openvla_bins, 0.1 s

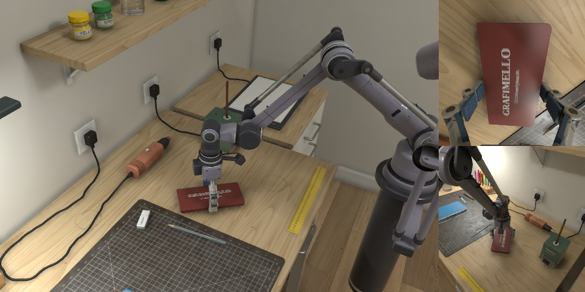R -29 149 1250, -3 79 61, 21 60 -77, 94. Camera 888, 3 -80 -60

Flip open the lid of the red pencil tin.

128 129 128 130 128 129 192
